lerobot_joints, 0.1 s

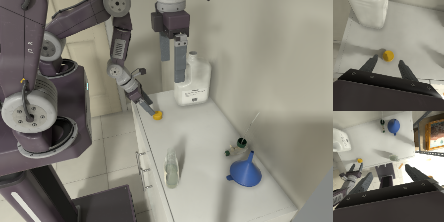R joints -4 12 83 0 85 4, 408 -166 1244, 0 0 -100, 0 -100 0, 110. L joints -6 59 140 0 -49 0, 400 149 868, 49 -6 -87, -11 -99 0, 71. Torso joints 756. Camera 247 -672 1529, 21 74 -64, 96 -29 -3
{"right_j1.pos": -3.5, "right_j2.pos": 12.5, "right_j3.pos": 82.5, "right_j4.pos": 0.0, "right_j5.pos": 85.0, "right_j6.pos": 3.6, "right_grip.pos": 100, "left_j1.pos": -6.4, "left_j2.pos": 58.6, "left_j3.pos": 140.3, "left_j4.pos": -0.1, "left_j5.pos": -48.9, "left_j6.pos": 0.0, "left_grip.pos": 65, "t1.pos": 755.9}

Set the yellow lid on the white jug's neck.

{"right_j1.pos": -3.5, "right_j2.pos": 12.5, "right_j3.pos": 82.6, "right_j4.pos": 0.0, "right_j5.pos": 85.0, "right_j6.pos": 3.6, "right_grip.pos": 100, "left_j1.pos": -6.4, "left_j2.pos": 58.9, "left_j3.pos": 139.9, "left_j4.pos": -0.2, "left_j5.pos": -48.7, "left_j6.pos": 0.0, "left_grip.pos": 65, "t1.pos": 755.9}
